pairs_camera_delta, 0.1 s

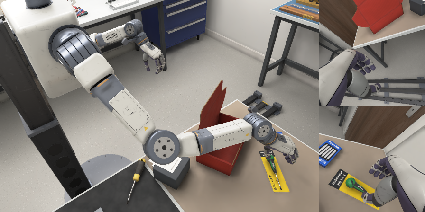R 442 185 906, 14 73 67, 99 -10 -10, 50, tips 15 15 124, 21 79 125, 4 79 125, -12 80 122, -27 82 109. L -32 -181 1215, 3 78 63, -87 -29 41, 36, tips 15 -21 124, 21 -72 125, 4 -72 125, -12 -73 122, -27 -75 109. Base. Camera 864, -7 -73 -68

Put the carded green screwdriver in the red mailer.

R: position x=+0 y=+0 z=+0 thumb thumb_x=+0 thumb_y=+0 thumb_z=+0 index index_x=+0 index_y=+0 index_z=+0 middle middle_x=+0 middle_y=+0 middle_z=+0 ring ring_x=+0 ring_y=+1 ring_z=+0 little little_x=+0 little_y=+1 little_z=+0 | L: position x=+0 y=+0 z=+0 rotation rx=+0.0 ry=+0.1 rz=+0.1 grip=+1 thumb thumb_x=+0 thumb_y=+0 thumb_z=+0 index index_x=+0 index_y=+0 index_z=+0 middle middle_x=+0 middle_y=+0 middle_z=+0 ring ring_x=+0 ring_y=-1 ring_z=+0 little little_x=+0 little_y=+0 little_z=+0 | base forward=+0 left=+0 turn_left=+0.0
